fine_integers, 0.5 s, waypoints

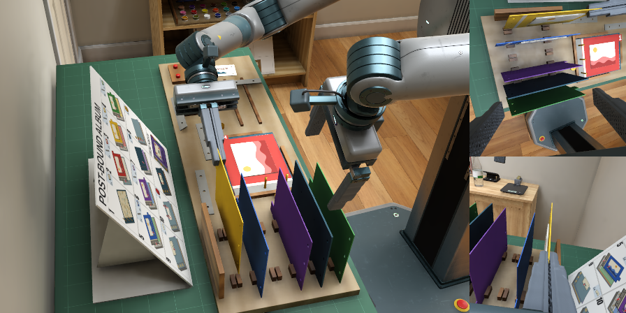R 711 143 196, 8 92 -37, 100 -8 2, 1. L 585 327 303, -3 -36 -93, -8 -93 36, 128. Base. Camera 959 926 924, -25 -71 -66, -95 31 3
71138,14329,19602,-15538,-14481,-10661,99,58515,32734,30350,27728,-1203,-252,12800,0,0,0

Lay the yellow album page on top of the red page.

68479,-7024,19679,-16398,-12062,-7658,0,58506,32606,30389,27736,-1203,-256,12800,-2,3,3
